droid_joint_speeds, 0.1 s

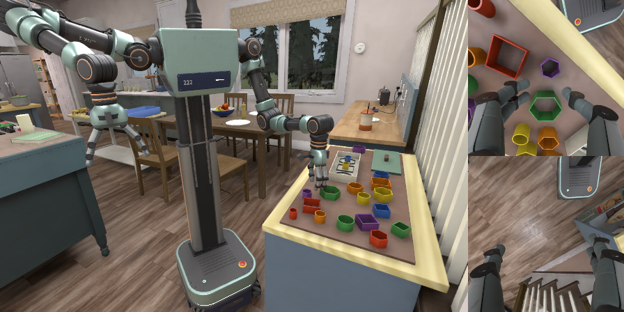R joints -19 111 130 -87 62 133, 364 -369 309, 0 0 -100, 0 100 0, 126, tips 0 -75 146, 12 74 147, -12 74 147. L joints 10 11 92 11 -101 -21, 470 300 82, 0 0 -100, -93 36 0, 50, tips 0 34 146, 12 -33 147, -12 -33 146. Torso joints 842. Base. Camera 1076 -342 534, -84 40 -36, 45 89 -5

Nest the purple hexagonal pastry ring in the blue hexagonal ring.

[0.01, -0.01, 0.00, 0.00, 0.01, 0.00, 0.00, 0.000, 0.000, 0.000, 0.000, 0.000, 0.000, 0.000, 0.000, 0.000, -0.13, -0.17, 0.20, -0.17, -0.08, 0.55, 0.60, 0.000, 0.000, 0.000, 0.000, 0.000, 0.000, 0.000, 0.000, 0.000, 0.000, 0.000, 0.000, 0.00]
